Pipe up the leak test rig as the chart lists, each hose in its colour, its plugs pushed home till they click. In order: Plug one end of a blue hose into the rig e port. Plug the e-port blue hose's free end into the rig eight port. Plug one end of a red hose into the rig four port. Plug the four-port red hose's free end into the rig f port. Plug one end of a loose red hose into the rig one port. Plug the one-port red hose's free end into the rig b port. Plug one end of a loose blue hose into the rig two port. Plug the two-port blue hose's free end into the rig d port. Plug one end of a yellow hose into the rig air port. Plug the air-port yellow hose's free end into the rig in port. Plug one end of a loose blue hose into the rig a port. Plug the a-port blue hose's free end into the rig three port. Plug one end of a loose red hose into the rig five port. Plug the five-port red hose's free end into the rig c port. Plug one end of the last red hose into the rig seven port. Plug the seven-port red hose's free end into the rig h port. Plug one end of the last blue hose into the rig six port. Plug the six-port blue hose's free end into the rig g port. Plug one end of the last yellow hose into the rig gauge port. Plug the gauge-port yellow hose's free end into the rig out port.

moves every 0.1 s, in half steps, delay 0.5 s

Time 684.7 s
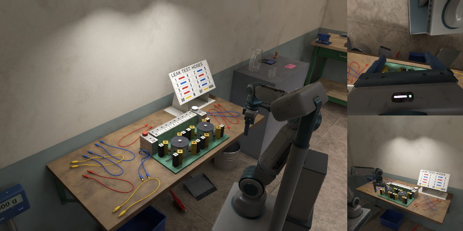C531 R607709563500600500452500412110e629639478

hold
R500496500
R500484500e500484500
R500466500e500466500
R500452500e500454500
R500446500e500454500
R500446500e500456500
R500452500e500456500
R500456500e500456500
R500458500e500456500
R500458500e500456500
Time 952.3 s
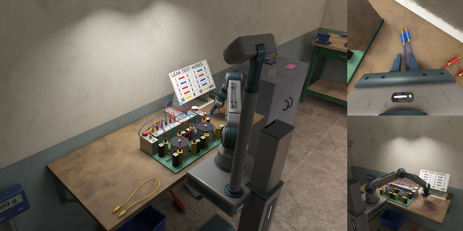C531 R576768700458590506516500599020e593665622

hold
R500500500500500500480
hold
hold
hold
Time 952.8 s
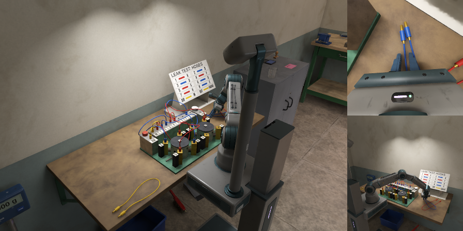C531 R576773700458590507516500599020e594669624

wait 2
R502488502500502500500
R506476506498506498500
R516462516498520496500
R526460526496532492500
R540464540496546490500
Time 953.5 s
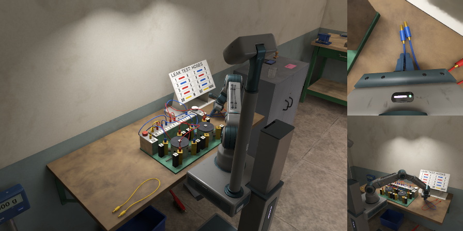C531 R576774700458590507516500599004e594669624

R550474548496556490500
R554486554498562490500
R556494556498564492500
R556498558502564494500
R560500558504564496500
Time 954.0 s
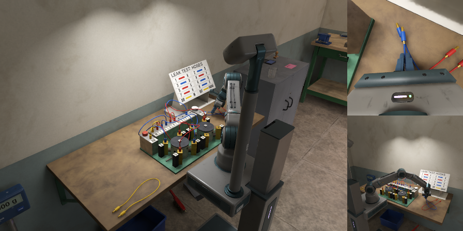C531 R580766704463592511531501595004e592666623

R558500558506564498500
R556502556508564500500
R554508554510564502500
R554516552512562504500
R544528544510554506500
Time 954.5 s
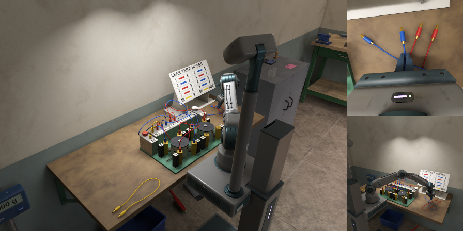C531 R594764718479594525576499565004e588669625

R534538534508542506500
R520536520506526504500
R510528510504514500500
R504512504
R500506500500502500527
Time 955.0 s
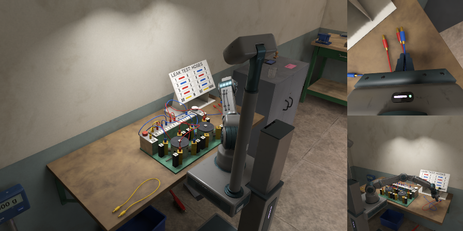C531 R608766731495592539599498516004e587680628

hold
hold
hold
hold
hold
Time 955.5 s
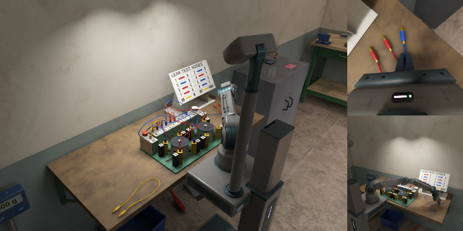C531 R611773735500591542600500499004e588690630

R500486500500500500505
R500472500502498500500
R490454498504494502500
R478448496508488504500
R458450498518478506500
R444462498528470506500e522418476
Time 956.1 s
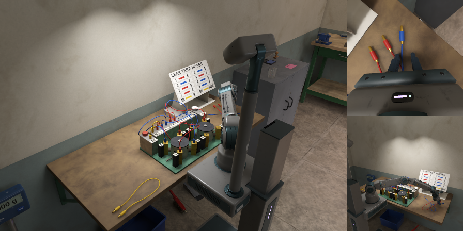C531 R611773735500591542600500499031e588690630

R432472496534464506500
R428476495536462506500
R436490494532468506500
R452504496524476504500
R472514500514486502500
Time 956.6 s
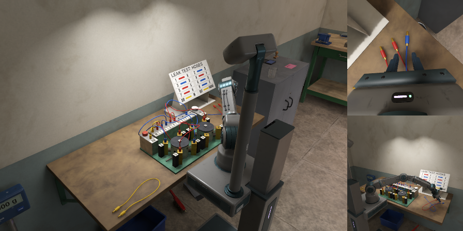C531 R607763735494588548600502507036e587679628

R486516500
R496512500502498500500
hold
hold
hold
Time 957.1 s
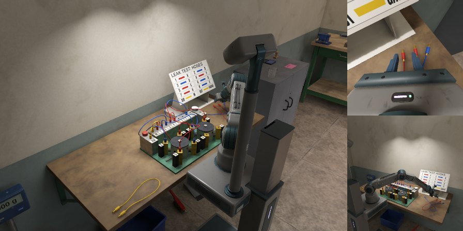C531 R592759734476572566594500534036e602667622

hold
R498514504500500502492
R496528510
R496540514498500500500
R496538514
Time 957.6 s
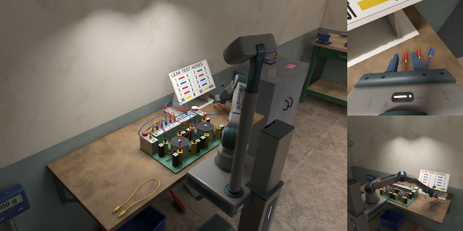C531 R590761734474570567593499537036e605669622

R496536508498502500500
R500530502
R500518502
R500512500
hold
hold
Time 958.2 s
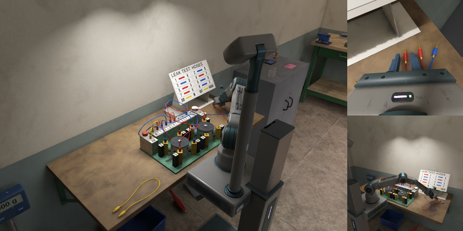C531 R589768736473570566593500537028e604676624

hold
R500500500500500500472
hold
hold
hold
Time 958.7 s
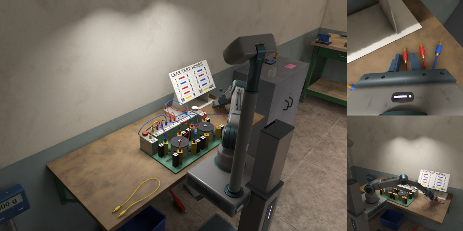C531 R589773737474570566593501536028e604680626

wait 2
R500486498
R504468496
R512440486498500500500
R522424474496500500500
R536404458494502500500
R548400446494504500500
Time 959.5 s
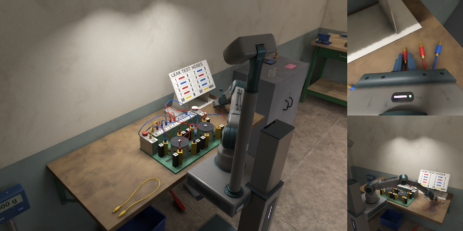C531 R590773737474570566593501536013e604680626

R554396440494506500500
R556398438494508500500
R554396438494508500500
R554394438496510500500
R554392442500510498500
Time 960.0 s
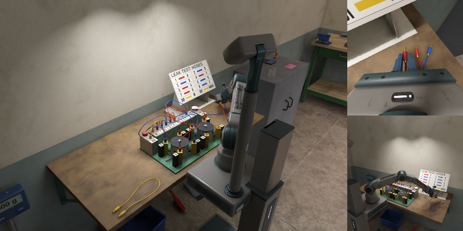C531 R593758732474572565593501536013e604666621

R552392446502510498500
R544386454504508498500
R538380462506508498500
R530374470508506496500e484448436
R524376474510506496500
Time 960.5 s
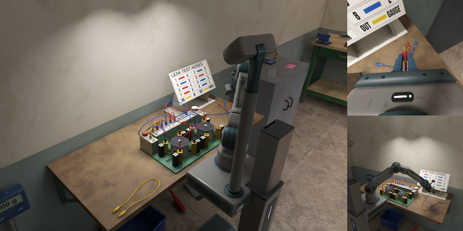C531 R607731717479574564596503529013e604642605

R522382482510506496500
R516394486510506496500
R508406494510504498500
R504418498510502498500
R504426500510502498500
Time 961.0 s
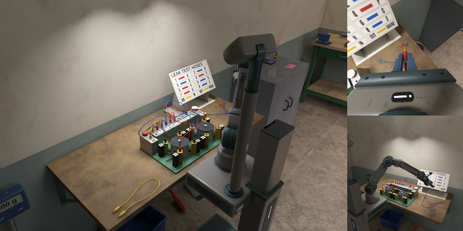C531 R617702706485571568597499522013e600626588

R502430502510502496500
R498426502510500496500
R498428500510500498500
R500428502510502498500
R502428502510502498500
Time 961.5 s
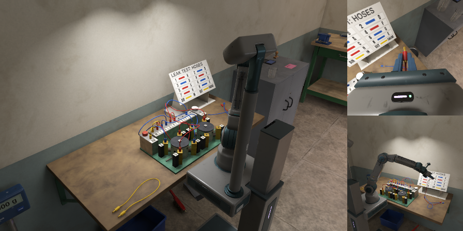C531 R621676703490565575598495518013e596619578

R500428502510502498500
R500430500510500498500
R500428500510500498500
R500426502510502496500
R500428502510502496500
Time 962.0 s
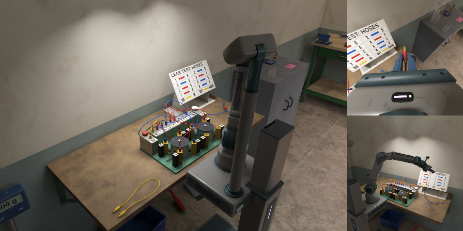C531 R621659703492559580598491516013e593616574

R500430502510502498500
R502428500510502498500
R502428500510502498500
R500430502510500498500
R500436502510500498500
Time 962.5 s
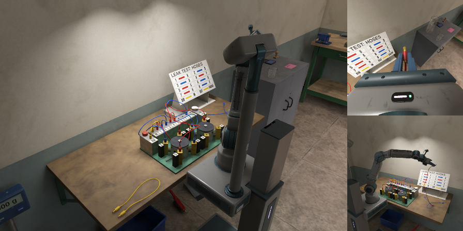C531 R621640704494552585598487515013e592615571

R500452502508502498500
R500468500506502498500
R500482500
hold
hold
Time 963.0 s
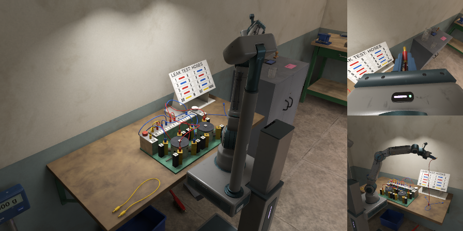C531 R621623704496545589598484512013e591615571

hold
hold
hold
hold
hold
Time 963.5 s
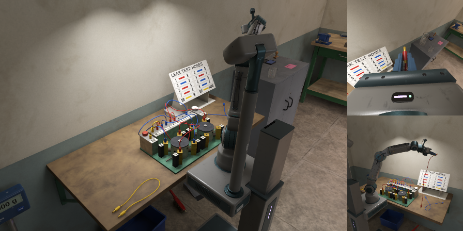C531 R621615704498541591598482511013e591615571

hold
hold
hold
hold
hold
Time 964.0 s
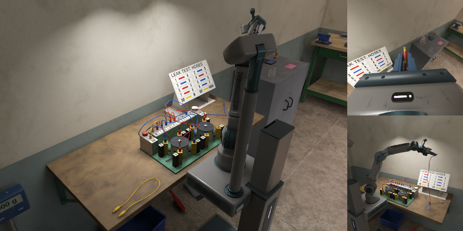C531 R621615704498541591598482511013e591615571

hold
hold
hold
hold
hold
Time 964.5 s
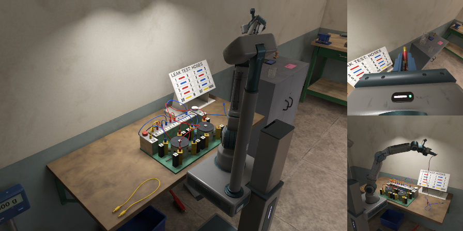C531 R621615704498541591598482511013e591615571

hold
hold
hold
hold
hold
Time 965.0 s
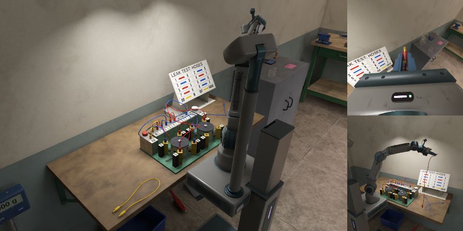C531 R621615704498541591598482511013e591615571

hold
hold
hold
hold
hold
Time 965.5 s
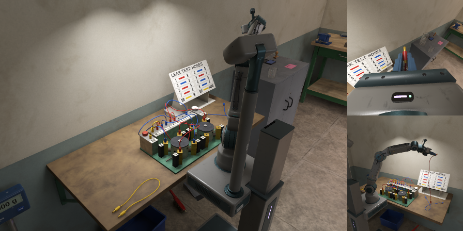C531 R621615704498541591598482511013e591615571

hold
hold
hold
hold
hold
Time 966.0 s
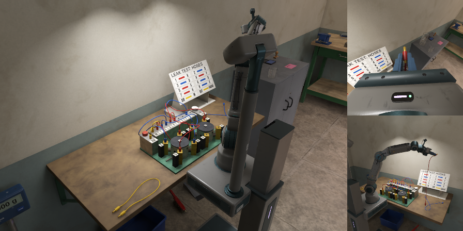C531 R621615704498541591598482511013e591615571

hold
hold
hold
hold
hold
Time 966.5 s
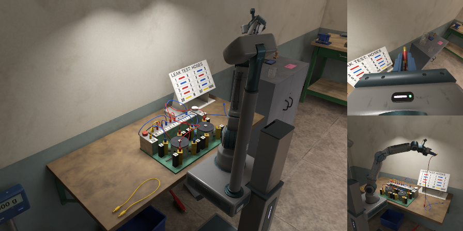C531 R621615704498541591598482511013e591615571

hold
hold
hold
hold
hold
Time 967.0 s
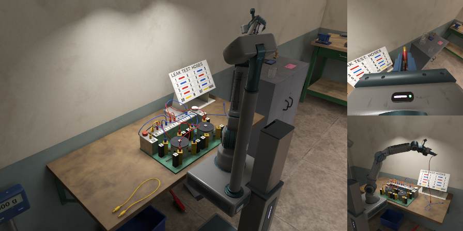C531 R621615704498541591598482511013e591615571

hold
hold
hold
hold
hold
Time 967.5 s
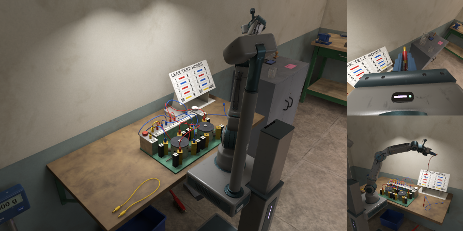C531 R621615704498541591598482511013e591615571

hold
hold
hold
hold
R500498518502498490500
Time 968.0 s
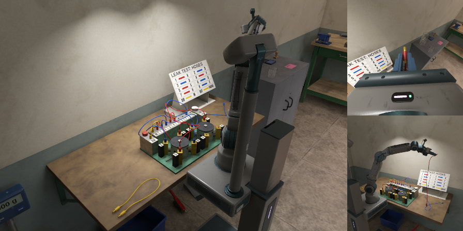C531 R621615704498541591598482511013e591615571

R502500538504496478500
R504516562504496462500
R506534570502494448500
R504564560494492442500
R506594542486492442500e496516528
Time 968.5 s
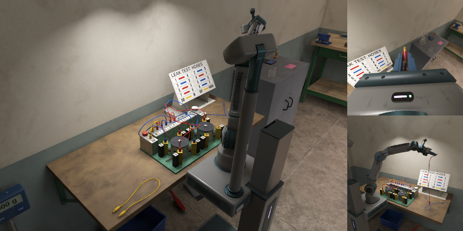C531 R621615704498541591598482511013e591615571

R506618524482490444500e494508516
R504624512478486444500
R490622500476482444500
R474614490476478444500
R450600470478472446500
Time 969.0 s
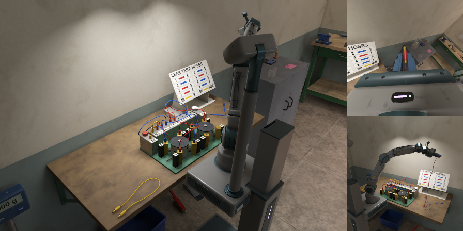C531 R623622717507541591585450515013e591621583

R430584454478466446500
R416574443480460446500
R410572439482456446500
R408572439484454448500
R406572439486450448500
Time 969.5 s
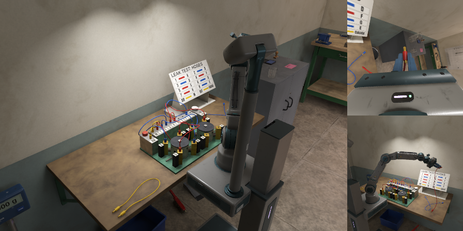C531 R621652720518550585549421537013e588622585

R404572439486448448500
R406572439488446450500
R404572441490444450500
R404572439494440452500
R402572439494438454500
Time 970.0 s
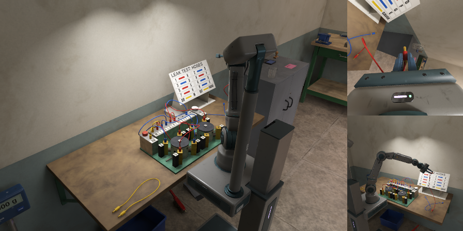C531 R601671707514556582493418557013e581616574

R404572437496438456500
R402572437498436456500
R400574437498432458500
R402572437500432462500
R404572437500430466500e494506518
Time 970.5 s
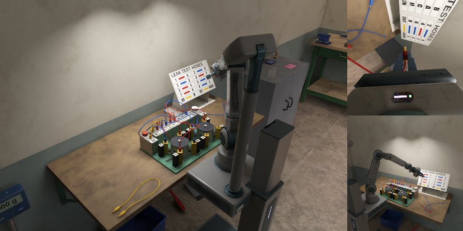C531 R577689692501560580435440546013e578613566

R400574433502428468500e488508524
R400574433504428468500e488512530
R408574437504432474500e486516538
R416572441504436478500
R434570454504450484500
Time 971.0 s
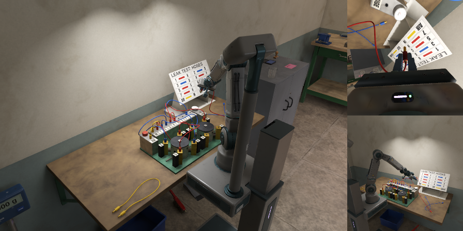C531 R553707676480565573404472499013e578613565

R456564468502466490500
R480550484500482496500
R496532496
R502516500
hold
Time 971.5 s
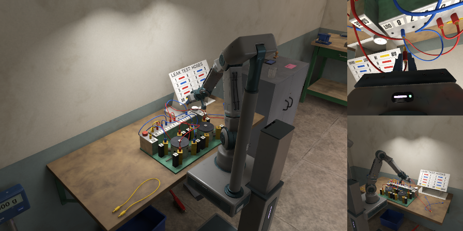C531 R529725660457571556418496443013e574616573

R500500500
hold
hold
hold
R498506502504500504500
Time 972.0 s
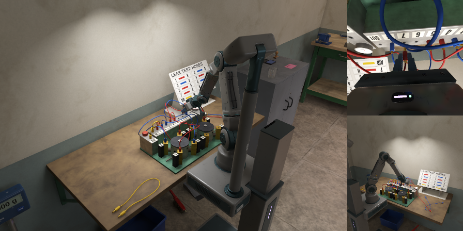C531 R523736656452572549429500430013e570620581

R496512506508500506500
R496518506
R498516504504500502500
R500514500
R502516498
R500516500
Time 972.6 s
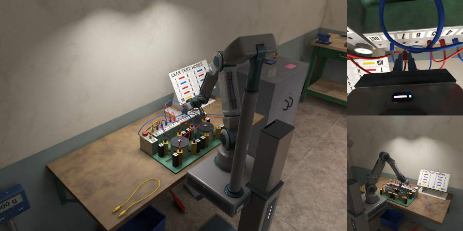C531 R523737656451571550428500430013e569620581

R500516500
hold
hold
hold
hold
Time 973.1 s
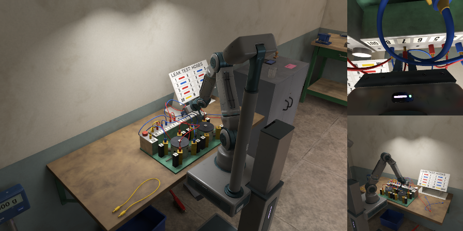C531 R523741657449568553428501430013e566623585

hold
R498512500
R498522500
R498528502498500500500
R498528502496500498500
R498522502
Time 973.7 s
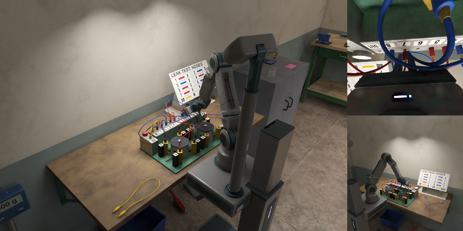C531 R523743657450569552428501430013e565624586

hold
hold
R498514502
R498508500496500498500
R500502500
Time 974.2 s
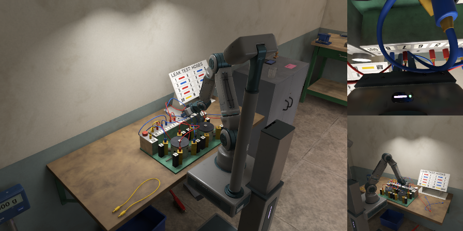C531 R523744657449568553428500430013e564625588

R500498500498500498500
R500496500
hold
hold
R500496500500500500514
hold
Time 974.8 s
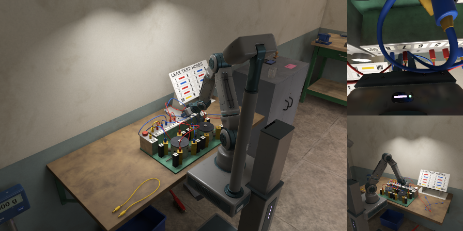C531 R523744657449568552428500430013e565625588

hold
hold
R504496496
R508484490
R518462482
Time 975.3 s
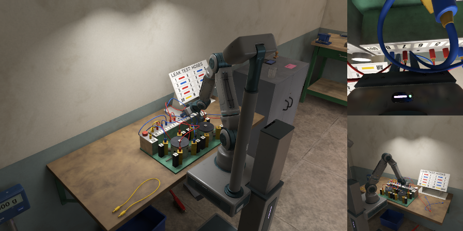C531 R523744657450569552428500430027e565625587

R526436472
R534416478502500498500
R536406500504500494500
R550418522508500484509
R576442531516502472500
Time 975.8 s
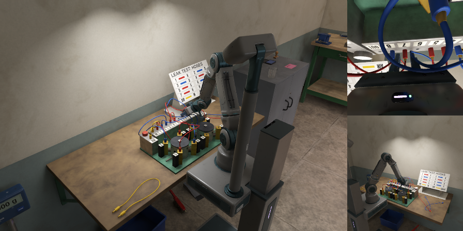C531 R524742655450569552428500430027e566624586

R604470533520502456500
R622494535518500444500
R614502537512500446500
R588506529506500460500
R564502524502498470500
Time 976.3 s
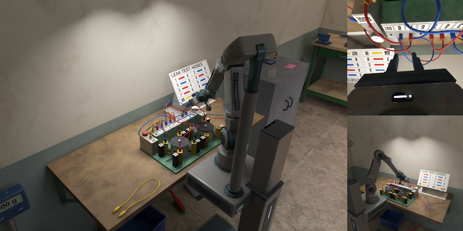C531 R534722655455570555429508431036e576614568

R554502520500498474500e528504514
R554500522498498476500e542504516
R566500528498498470500e548508522
R586500539494496460500e544512532
R606500551492496452500
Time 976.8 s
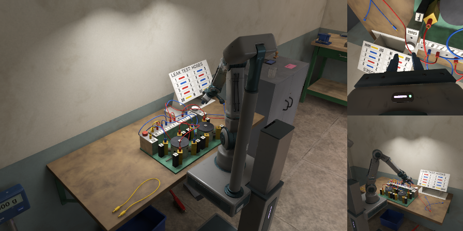C531 R560720662483576563439542433036e577612564

R618500557488494448500
R626498559486494444500
R628498559482496444500
R626506557480496442500
R614524551474494442500
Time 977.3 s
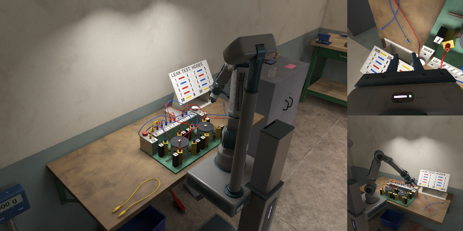C531 R577720670503580560455555430036e586614569

R598548543468490442500
R578578533460488442500e503580602
R564602526454486442500e493596610
R554616522452486442500e483610610
R546614520456486446500e473618602
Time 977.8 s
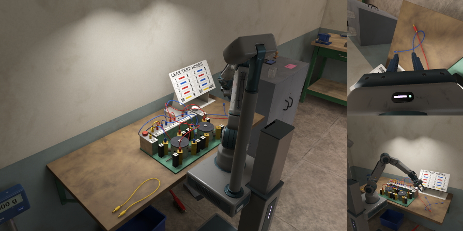C531 R608721684538579548486557419036e593621583

R538604516464488454500e473614584
R528586512474490464500e476598562
R514560508486494478500
R504538504494496490500
R500516502
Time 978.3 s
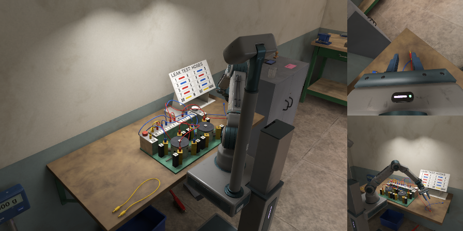C531 R627744691570567526516521404036e593641608

hold
hold
hold
hold
R506512502500500502493
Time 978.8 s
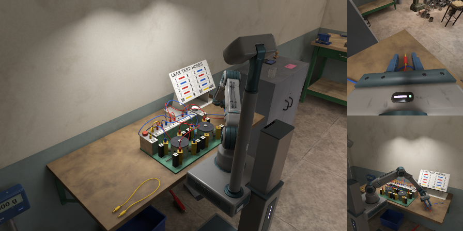C531 R632760693582554520524500403036e589662621

R510526504498502504500
R512538506498502504500
R510542506
R506538504500500502500
R504530502
R502518500
R500512500
